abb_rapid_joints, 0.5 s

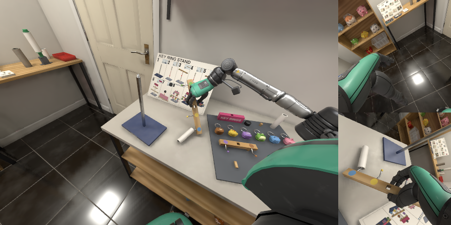R joints 44 75 -27 94 -74 75 102, 501 -382 929, 26 -10 -96, 15 99 -7, 20, tips 16 29 124, 23 65 125, 6 64 125, -10 43 56, -22 42 51. L joints 92 135 -40 127 110 -86 39, 253 462 1177, 11 -17 -98, -82 -57 1, 96, tips 15 12 123, 21 -106 124, 4 -106 125, -13 -107 122, -28 -104 102. Torso joints 221. Base. Head -26 34. Camera 146 -39 1278, 65 -36 -67, -43 -90 7
T_ROB_R: MoveAbsJ [43.8,75.1,-27.5,94.1,-74.2,75.4,102.3], vmax, fine, tool0;
T_ROB_R: g_MoveTo 19.9;
T_ROB_R: Set_thumb [16.2,29.4,124.4];
T_ROB_R: Set_index [23.2,64.7,125.1];
T_ROB_R: Set_middle [5.8,63.9,124.8];
T_ROB_R: Set_ring [-10.1,43.2,55.6];
T_ROB_R: Set_little [-21.9,41.6,50.9];
T_ROB_L: MoveAbsJ [92.3,134.9,-40.3,126.7,110.2,-85.7,39.1], vmax, fine, tool0;
T_ROB_L: g_MoveTo 96.0;
T_ROB_L: Set_thumb [15.0,12.0,123.1];
T_ROB_L: Set_index [21.1,-105.7,124.2];
T_ROB_L: Set_middle [4.0,-106.2,125.3];
T_ROB_L: Set_ring [-12.6,-106.9,121.5];
T_ROB_L: Set_little [-28.1,-104.4,102.2];
Set_torso [221.2];
Set_base [0.0,0.0,0.0];
Set_head [-26.0,34.1];

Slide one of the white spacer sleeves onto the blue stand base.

T_ROB_R: MoveAbsJ [50.6,70.9,-32.3,100.1,-89.0,80.8,109.7], vmax, fine, tool0;
T_ROB_R: g_MoveTo 5.1;
T_ROB_R: Set_thumb [18.8,59.4,112.4];
T_ROB_R: Set_index [21.6,48.7,119.2];
T_ROB_R: Set_middle [5.3,50.2,118.8];
T_ROB_R: Set_ring [-10.3,43.5,55.3];
T_ROB_R: Set_little [-21.4,41.6,50.9];
